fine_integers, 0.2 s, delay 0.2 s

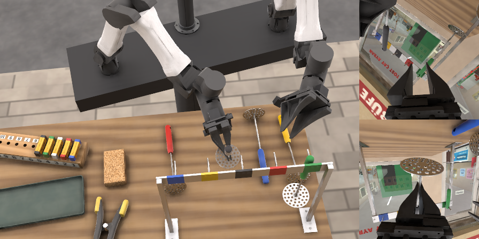R 543 -42 134, 96 4 -26, 0 99 15, 4. L 559 110 214, 81 -58 -6, 41 64 -65, 32. Camera 1116 -246 1228, -55 8 -83, 26 96 -8
54270,-4174,13375,1069,18344,1370,405,55876,11045,21366,-820,17288,-10074,3183

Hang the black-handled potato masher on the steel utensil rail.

57363,-3495,14321,488,16042,588,0,55880,11043,21368,-825,17290,-10061,3138
